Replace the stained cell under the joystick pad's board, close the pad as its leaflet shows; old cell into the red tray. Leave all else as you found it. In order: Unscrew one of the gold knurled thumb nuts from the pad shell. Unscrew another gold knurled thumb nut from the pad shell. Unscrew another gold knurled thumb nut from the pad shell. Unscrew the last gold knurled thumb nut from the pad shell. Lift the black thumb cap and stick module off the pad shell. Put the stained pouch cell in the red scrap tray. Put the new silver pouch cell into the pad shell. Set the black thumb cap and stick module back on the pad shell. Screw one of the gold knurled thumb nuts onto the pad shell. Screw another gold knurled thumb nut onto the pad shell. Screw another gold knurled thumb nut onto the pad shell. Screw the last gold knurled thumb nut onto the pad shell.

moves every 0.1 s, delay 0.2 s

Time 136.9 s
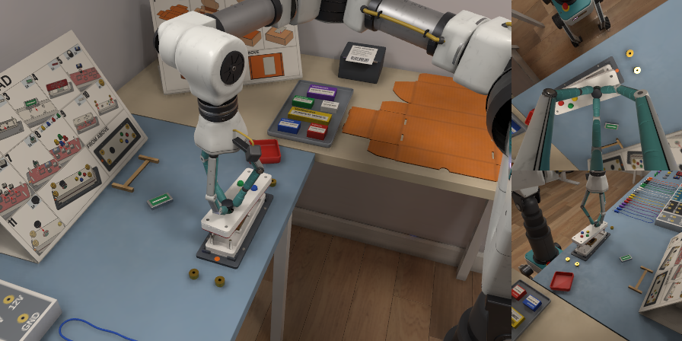C538 R487644408503600508402504483016t500486699i512508698m487507699e536570474

R467499477501496500500
R464499475501496500500
R463499474501496500500
R463499474500496500500
R463498474500495500500
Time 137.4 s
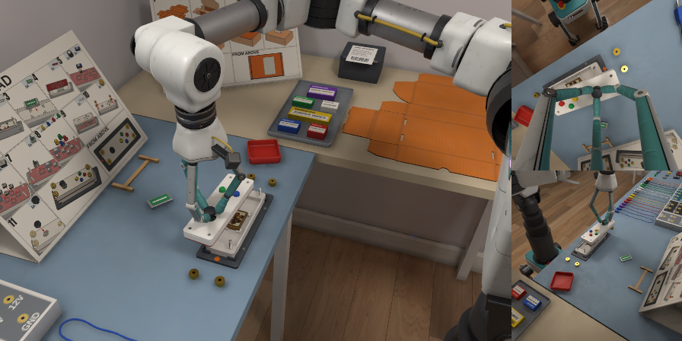C538 R476644402504600508402505480016t500486699i512508698m487507699e528570464

R463498474
R463500475500496501500
R467506477500496501500
R472514480500496501500
R481523486
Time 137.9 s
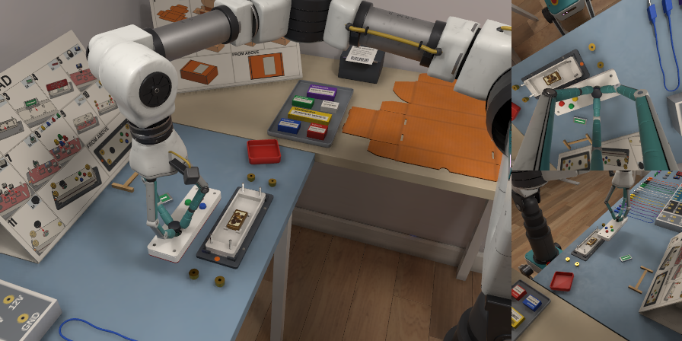C538 R462644392504600508403506475016t500486699i512508698m487507699e520571449

R489529491
R496529496
R499525498
R500519499
R501514499
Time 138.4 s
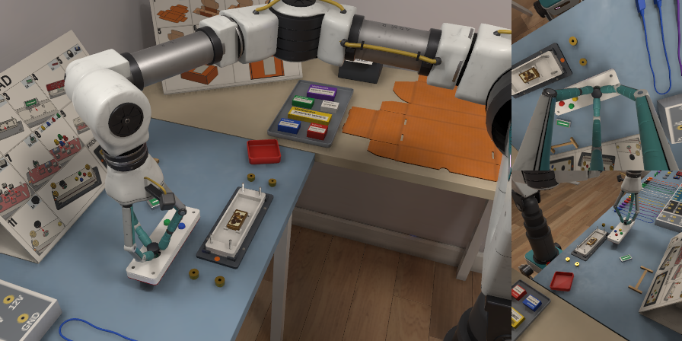C538 R455654388503600508404505472016t500486699i512508698m487507699e517577444

R501509500498500501500
R501506500495500502500t500510497i486491495m516492494
R501503501493500502500t500503499i495497499m506497498
R502500500493499502500t500499500i501500500m499500500
R501499500t500499500i501501500m499501500
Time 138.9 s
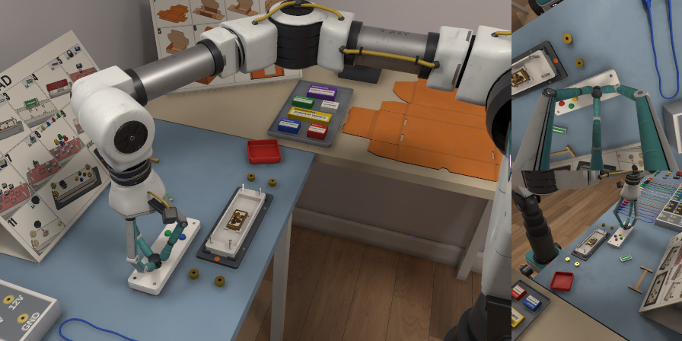C538 R455658388502600505404503472016t500486699i513508698m487507699e518580447

Rt500498500i501501500m499501500
R501499499499500501500t500498500i502501500m499501500
Rt500497500i502501500m497502500
hold
Rt500498500i502501500
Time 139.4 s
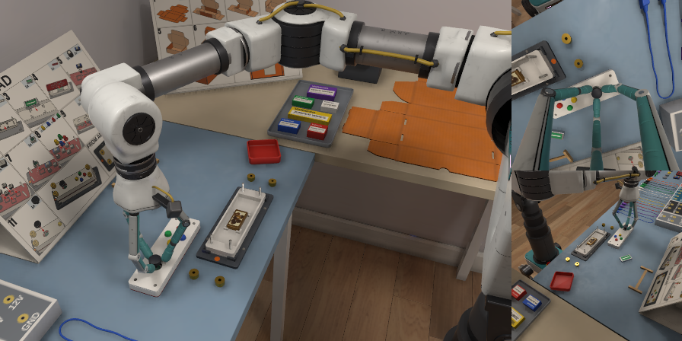C538 R455658388500600500404500471022t500482699i515509699m485509699e520581450

R500497499500501500500t500497500i503501500m498501500
R500490499500507500500m498501500
R501481499500515500500t500497500i503502500m497502500
R504476501500527500500t500497500
R508475504500538500500t500496500i503502500m497502500
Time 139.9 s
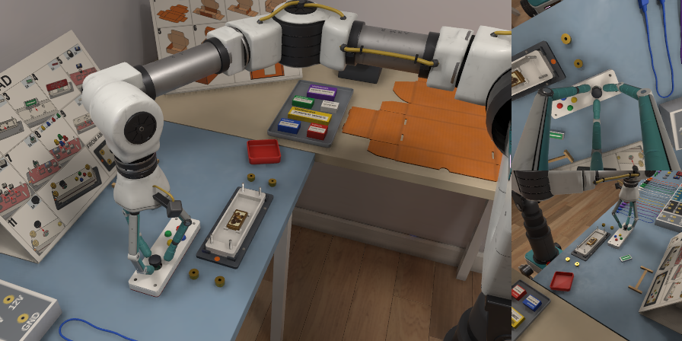C538 R455657388500600500403500474031t500478699i519511699m481511699e520580450

R517479510500548500500i503501500
R525483516500555500500t500497500i503502500m497502500e514488526
R533486522500563499500t500497500i503502500m497502500e519487533
R539487526500569499500t500497500i503502500m497502500e523488538
R541490528500574499500t500496500i504502500m496502500
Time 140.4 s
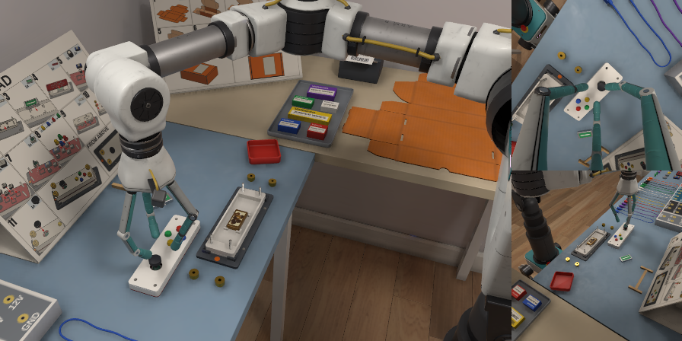C538 R461649393499600500407500536042t500473699i523514699m476514699e523575457

R543492529500577499500
R544496530500578499500t500495500i504502500m496502500
R544500530500578499500
R544504529500577499500t500495500i504502500m496502500
R543507529500576499500e534497535
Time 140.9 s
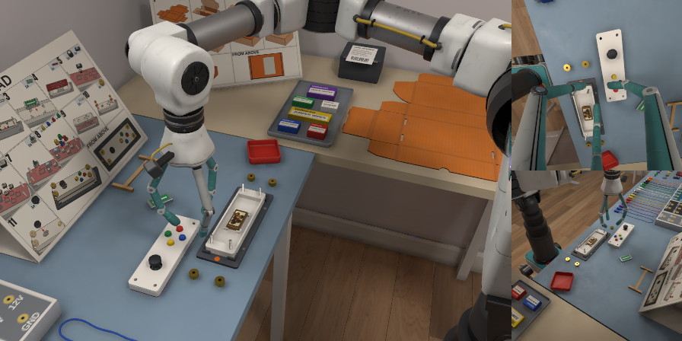C538 R476646403500600500469500595053t500467699i528516699m472516699e534572473

R540509526500571499500t500496500i504502500m496502500
R535508523500563499500
R528507517500550499500t500498500i503502500m498502500
R520505513500537499500m499501500
R512502507501523500500
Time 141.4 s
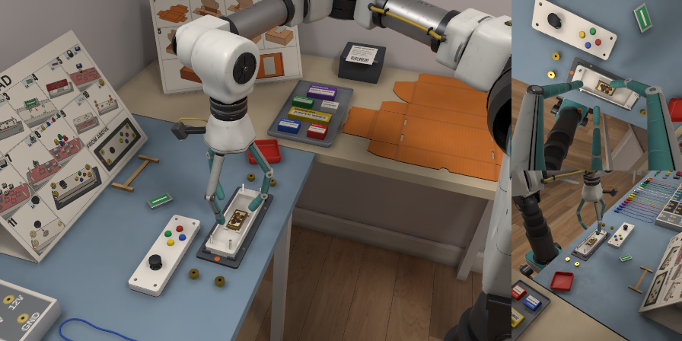C538 R491649413500600499558501582063t500462699i533519699m467519699e546571484

R507501503
hold
hold
hold
hold
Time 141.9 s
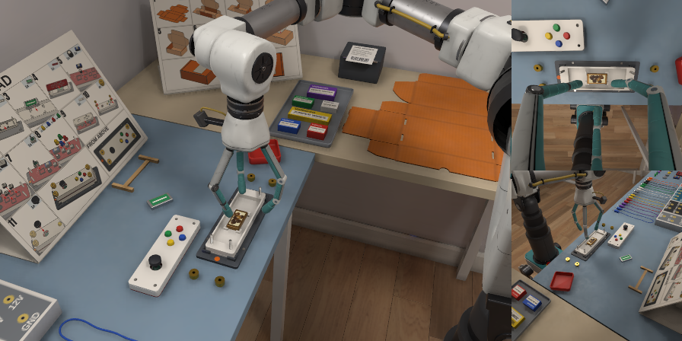C538 R495651416500600500577500564065t500461699i534520699m466520699e549571486

R500508499500500499500
R500517499
R500525499
R500527499
R500523498
R501519498t500502500i498499500m502499500
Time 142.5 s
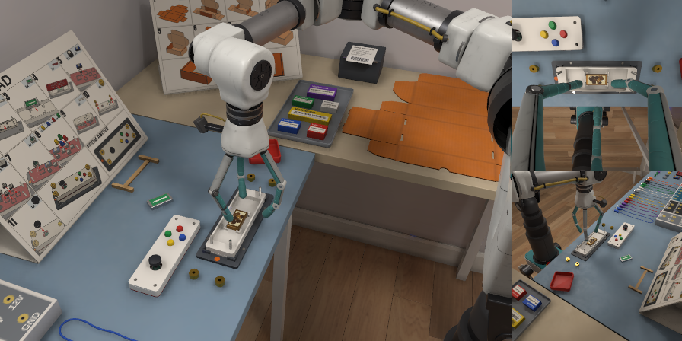C538 R495656416501600500577500564065t500461699i534520699m466520699e548575486

R500512499i497498500m503498500
R500506499t500505500i493496500m507496499
Ri497498500m503498500
R499500499t500504500i496498500m504498500
Rt500501500
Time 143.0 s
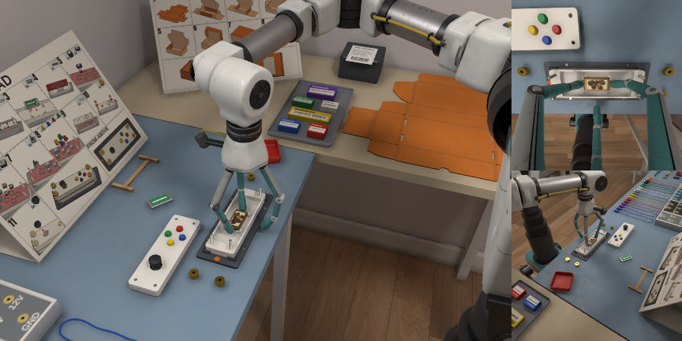C538 R495662416501600500577500564056t500464699i530518699m471517699e548577486

Rt500505499i492495498m507496498
Ri493494498
Rt500506499i492493499m506496499
R500499499t500506499
hold
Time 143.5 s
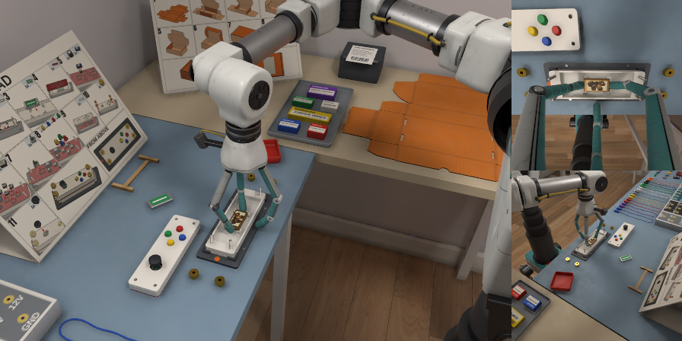C538 R494662416500600500577500564049t500466699i528518699m478513697e548577486

R500498499500501500500
R501490499499503500500
R501479499499507500500i494492498
R501470501498515501500
R501466504498522502500e513484509
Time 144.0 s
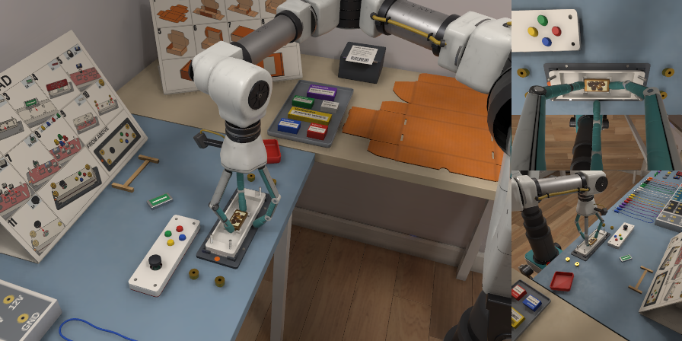C538 R494661416501600500578500563047t500467699i528518700m480511698e548577486

R502470513497528502500e521485514
R504475523496532502500
R506480538495539502500
R508483551493546501500
R509485564492555501500
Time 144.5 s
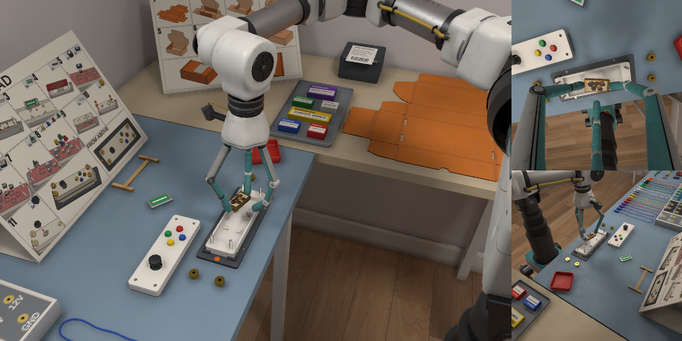C538 R495650421498600496593504535047t500467699i528518699m480511698e556571491

R510488572490560500500
R511493577489564499500i495491498
R511500578488564498500e571511524
R510506574488561497500e564510518
R509510568488555496500
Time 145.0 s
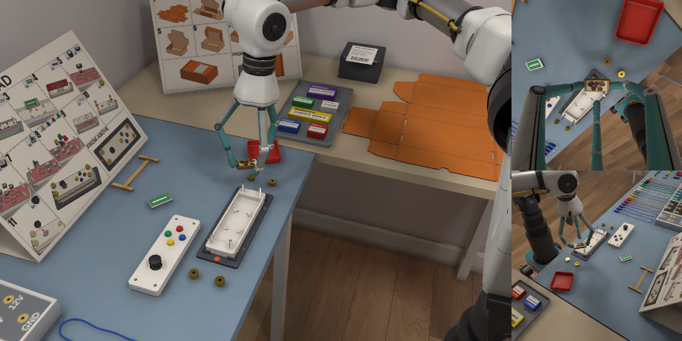C538 R498646448490599487589503455047t500467699i528518699m480511698e582574503

R508510557490547496500
R507510547491539497500
R505507535494529498500
R504505524495521498500
R503502514
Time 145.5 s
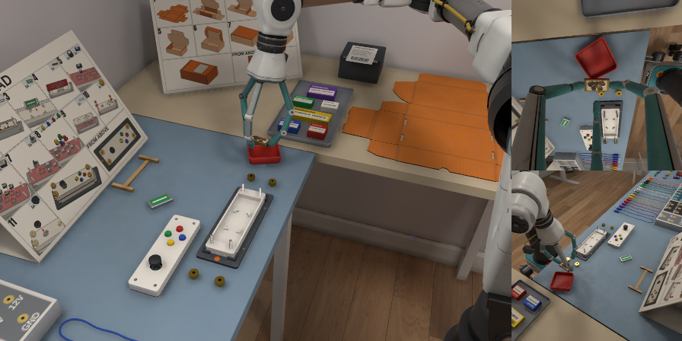C538 R501650469485597481550491414047t500467699i529517699m480511698e598578506

R501501506499506499500
R501499502500503500500
hold
hold
hold
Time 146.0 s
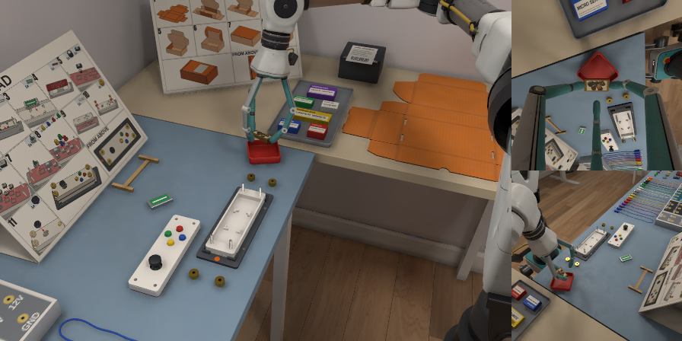C538 R501651474484597480536487408047t500467699i529517699m480511698e601578507

R500508497
R500517496
R501524495
R501525496
R501522497
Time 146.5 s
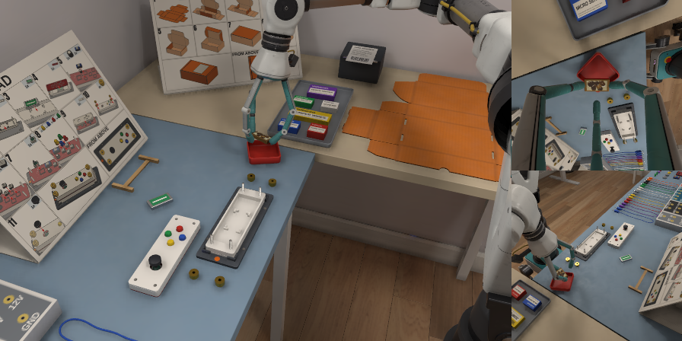C538 R501654473483597481536488408047t500467699i529517699m480511698e600580507

R501517498t500504500i495493499
R501511499500499500500t500501500i498498500
Rt500499500i501500500
Ri501501500m499501500
Rt500498500i502501500m498501500
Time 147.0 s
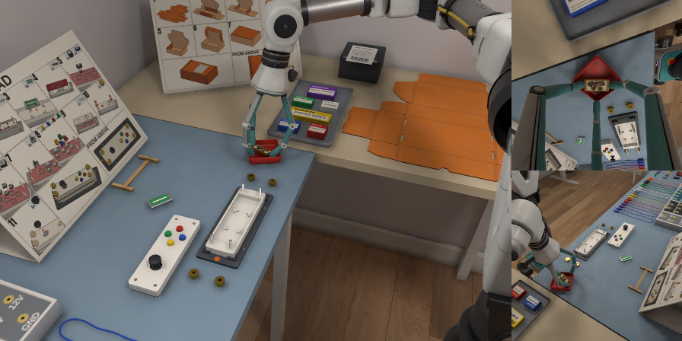C538 R502661473484597480536487408048t500466699i529518700m480511698e600582507

Ri502501500m497502500
hold
Rt500500499m497502501
Rt500502500
Rt500502500m497501501
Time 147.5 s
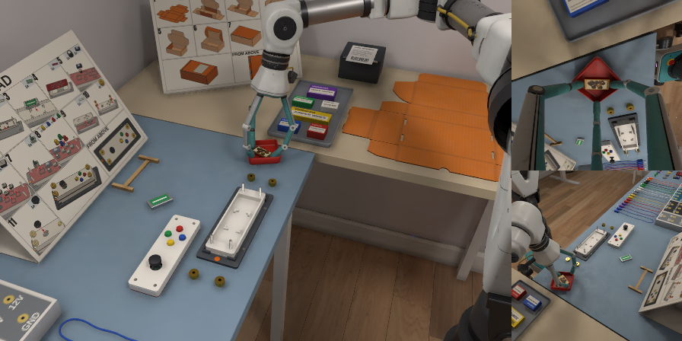C538 R502662473484597480537487408052t500463699i530519700m479513698e600582507

Ri502501499
R500491498501496501500i503501500m497500500
R500481498503490502500t500501500i502500500
R497471497505481503500t500499500i502500500m497501500
R494466495507472504500i499499500m494504501e491487499
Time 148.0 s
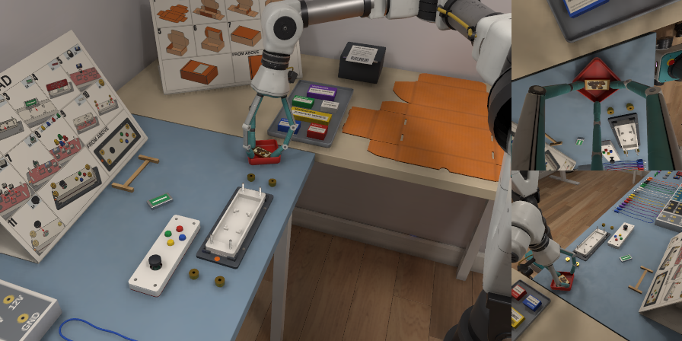C538 R502661473484597480538488408053t500465699i532519699m476513698e600582507

R487469489508465504500m494504501
R477474483509461504500t500499500m494504501
R464479474510454504500t500498500
R452481466512446504500i501500500
R441483459513437504500m498501500
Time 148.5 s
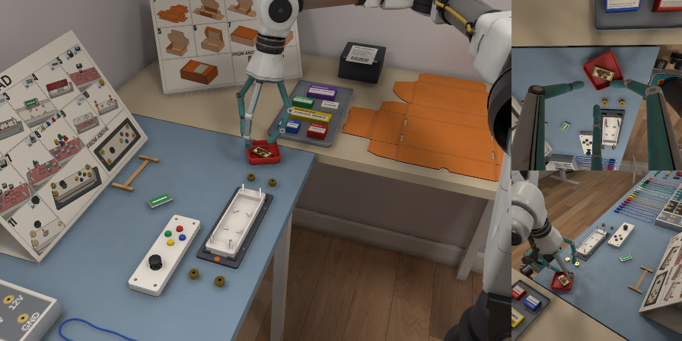C538 R497650470486598483571498429059t500464699i532519699m469518699e591577505

R434486454513430504500t500498500i502501500e414490467
R431492452513426503500e413491459
R430498451512424503500m499501500e413495451
R433504453511427502500e420499447
R437509456509431501500e429503445
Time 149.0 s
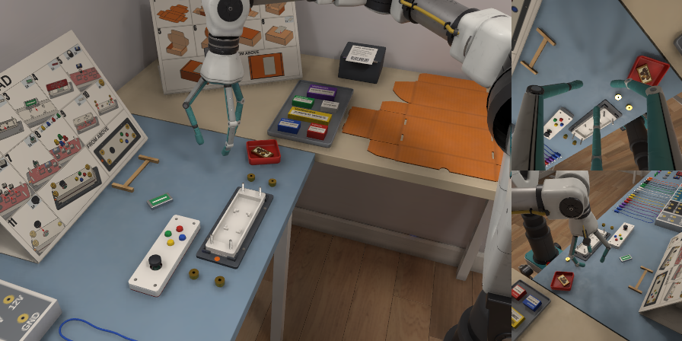C538 R474645456494599490599507508064t500461699i533519699m467519699e559573493

R446511461507440500500
R455511467506449499500m499500500
R465509475504461500500
R475506481503471500500
R484503488502482500500
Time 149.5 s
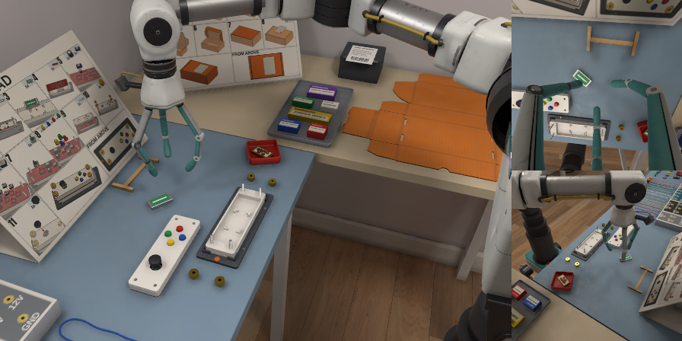C538 R452649442500600498561502579065t500461699i533519699m466519699e535574474

hold
hold
hold
hold
hold
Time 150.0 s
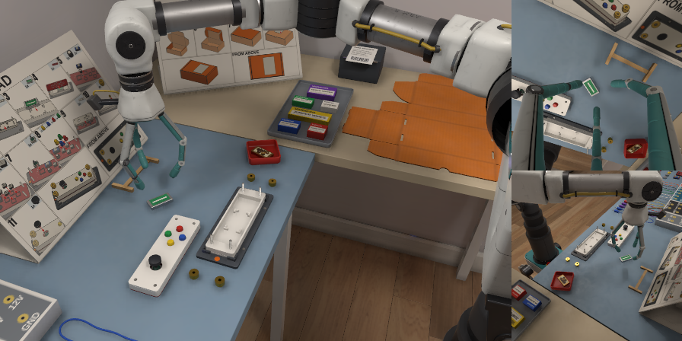C538 R447651438500600500544500590065t500461699i533519699m466519699e531575469

R501510498
R501521498
R501531498501499500500
R500533499
R500529499
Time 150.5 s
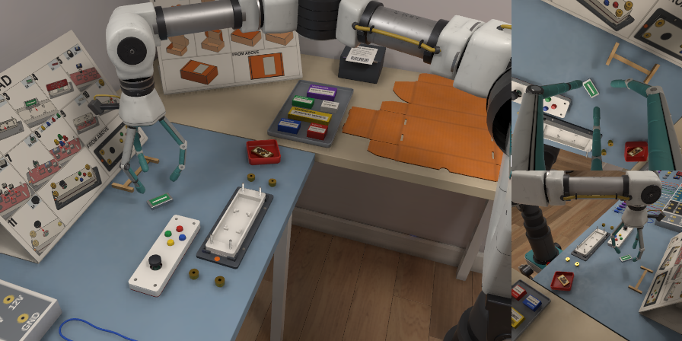C538 R447655438500600500544500590065t500461699i533519699m466519699e531577469

R501523499500500501500t500502500i498499500m502499500
R501515499i497498500m503499500
Rt500505499i493496499m507496499
R501502498t500503500i497498500m503498500
R502500497t500504501i496498501m504498501
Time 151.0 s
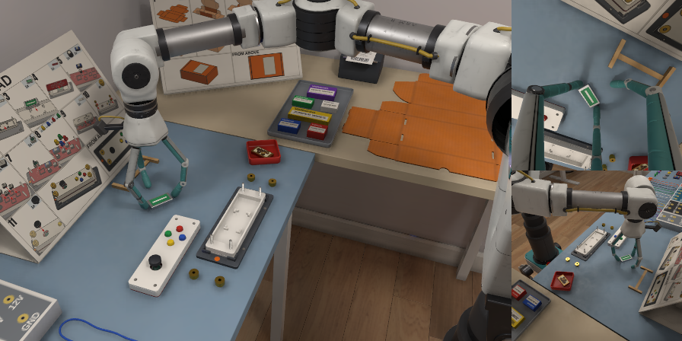C538 R447664438500600500543500590059t500464699i530517699m469518699e531582469

Rt500500501i499499500m501499500
Rt500504499i493496499m507495499
Rt500505498m506494498
Rt500507499i493496499m507493499
Rt500507499m507493499
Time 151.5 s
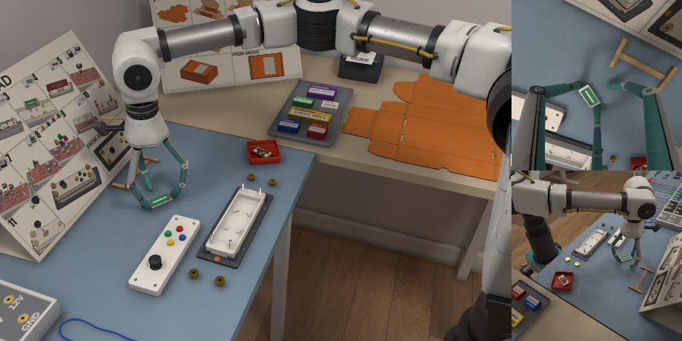C538 R447664438500600500543500590050t500466699i523513698m472518699e531582469

hold
R500498499500501500500
R500489499500507500500
R500479499500515500500
R502466498500528500500
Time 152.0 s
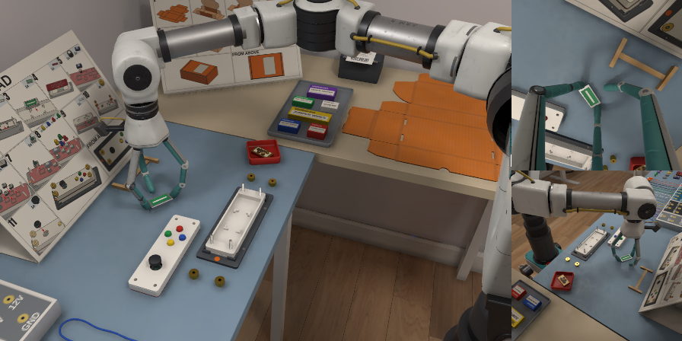C538 R447664438500600500544500590046t500466699i519511698m473518699e531582469

R505459497500540500500m506491498
R512459493500549500500
R521464489500554500500
R534472484500558500500
R544478480500562500500
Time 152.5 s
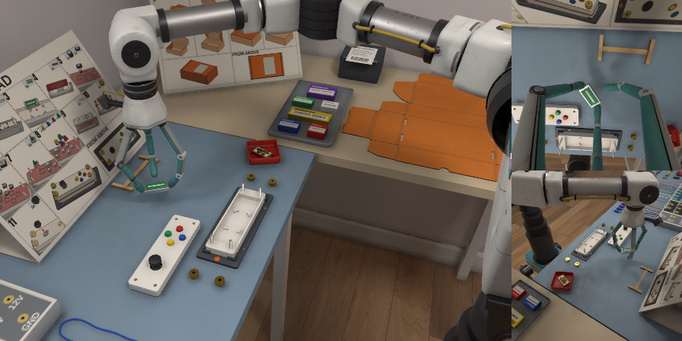C538 R450651437500600500581500558046t500466699i519511698m473518699e533575471

R553485476500567499500e523484523
R559490473500572499500
R562497472499575499500
R563505472499577499500
R561512473499575499500
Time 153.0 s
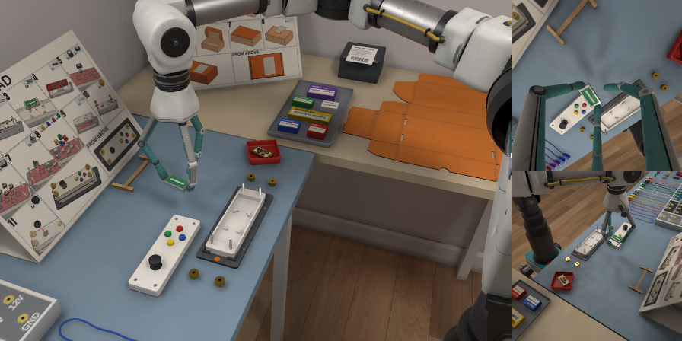C538 R468645428499600501597501475046t500466699i519511698m472518699e541568479

R557516474499571499500m505491498
R549517477499562499500
R542515480500553499500
R532512485500540499500e506500505
R523509489500529499500
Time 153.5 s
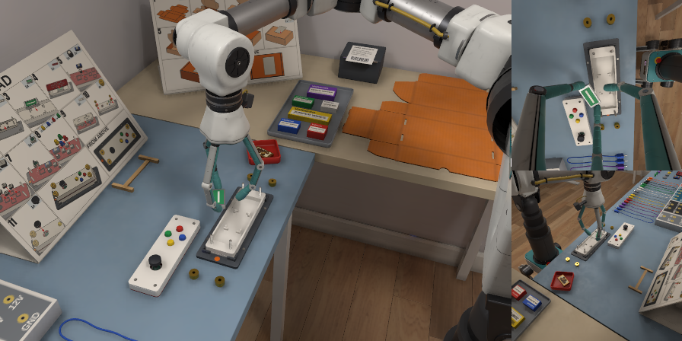C538 R489651419499600500541501409047t500466699i519511698m472517699e548568485

R514505493500518499500
R507502496
hold
hold
hold
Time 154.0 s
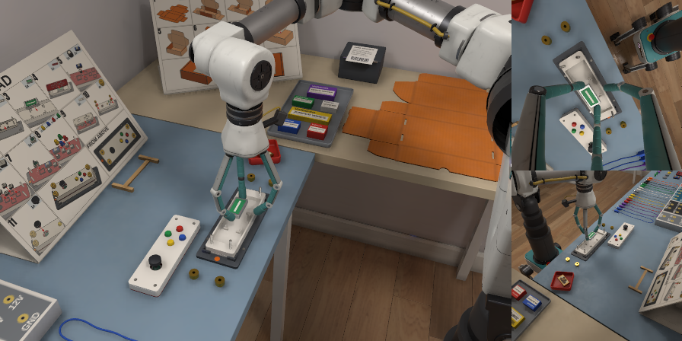C538 R495654416500600500516500401047t500466699i519511698m472517699e548568485

hold
R500507499
R499514499
R499519499
R499519499
R501516499
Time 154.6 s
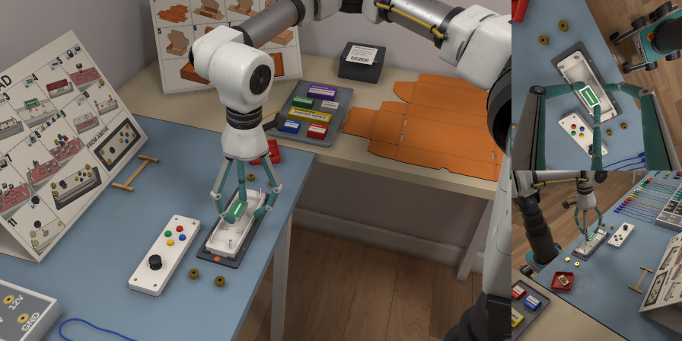C538 R494657416500600500516500401047t500466699i519511698m472517699e548570485

R501512499500500501500t500504500m504493499
R501507499t500501500m501498500
R502502499t500499500i501500500m499500500
Ri501501500m499501500
R502499498500499500500t500498500i502501500m499501500
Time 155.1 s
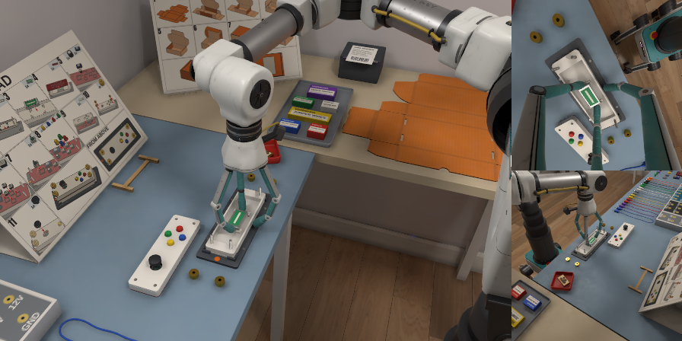C538 R494662416500600500516500401048t500465699i519511698m471518700e548572485

Rt500498500i503502500m498501500
Rt500496500i504502500m497502500
R500499499i506503501m497501500
Rt500499500i509505501m499500500
R500497499500499500500t500502500
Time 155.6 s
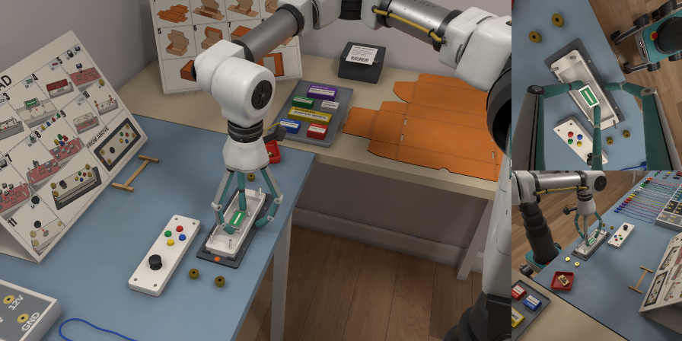C538 R495662416500600500517500401058t500461699i525514698m467520700e548572485

R501489499500493500500m501499500
R500480499500485500500i501501501m502498500
R499471497500472500500t500502500i496498500m504497499
R495468495500460500500t500505499i492496499m507496498
R489471490500452500500t500500501i499500500m501500500e493489492
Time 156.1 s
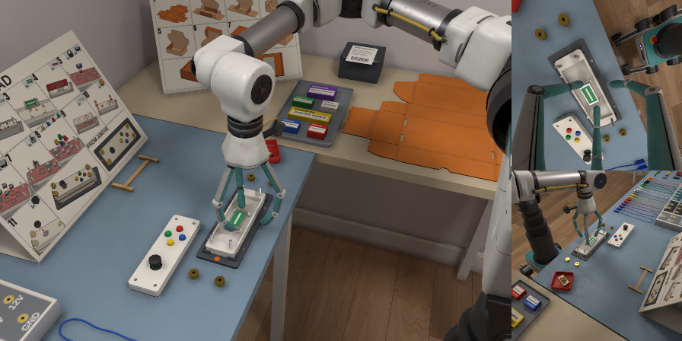C538 R495657416500600500529500404059t500463699i531518700m469518699e548571486

R481476484500447500500t500504500i496498500m505497500
R471481478500441500500t500501501i501501501m500500501
R463484472500435500500t500502500i498498500m502499500
R458488468500429501500t500506499i492495499m507496499
R456491466501426501500t500505500i497498500m503498500
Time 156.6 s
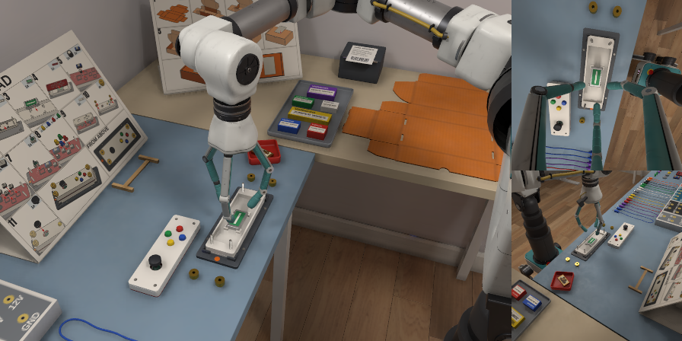C538 R487648411500600499584499446049t500467700i526515699m474515699e542568480

R455495465500425501500t500505500
R454499465500425501500i498499500m501499500
R455504466500425501500t500505498i492495498m507496498e469510458
R456507467500427501500t500504500i497499500m503498500e472511458
R461509470500434501500t500503500i498499500m502499500e476509460
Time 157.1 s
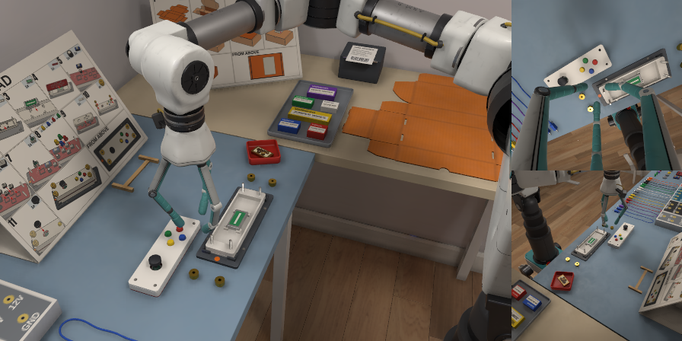C538 R469647398501600500592499539035t500474699i519511699m480512698e528571464

R466508474500443501500t500504500i497499500m503498500e480510464
R474507479500456501500t500501501i501501501m500500501
R482505485500467501500t500503499i497498499m503498499
R489503490500480501500t500499501i503501501m498501501
Rm498501501
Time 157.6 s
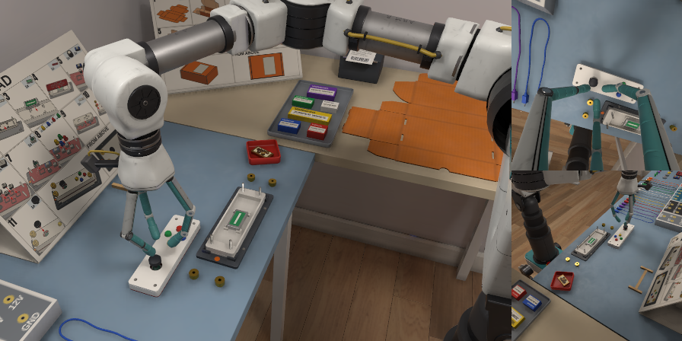C538 R457650389501600500543499590028t500478699i517510699m483510699e520574451

hold
hold
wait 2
R501505500500499500500
R501512500500498500500
R501517500500497500500
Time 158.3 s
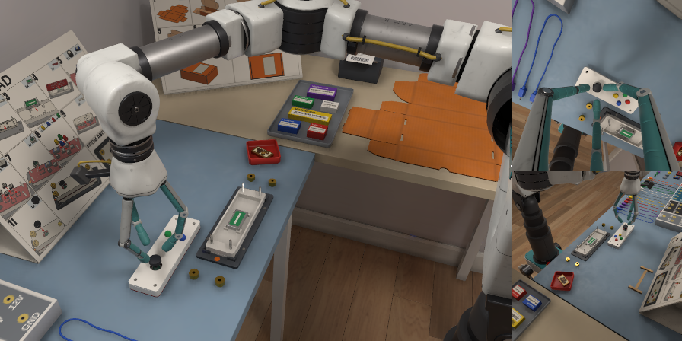C538 R455651388500600500535500594030t500478700i518510699m481511700e520574449

R501518500
R501516500
R501513499t500503500i498499500m502499500
R501508499t500505498i495497498m506497498
Rt500503500i498499500m502499500
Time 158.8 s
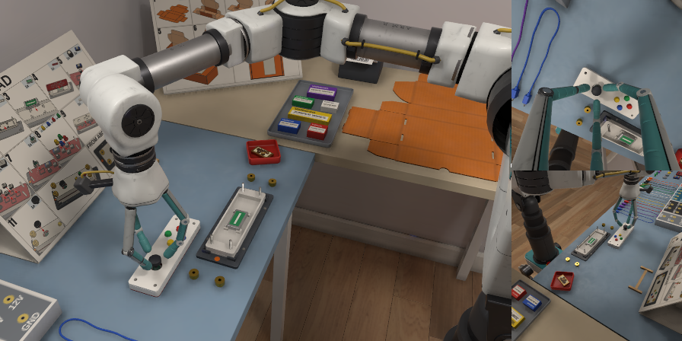C538 R455657389500600500532500595030t500478700i518510700m481511700e520578450

Rt500505500i496498500m504498500
Rt500503501i498499501
Rt500501500i499500500m501499500
Rt500506498i492495497m508496497
Rt500512495i485491493m515491493
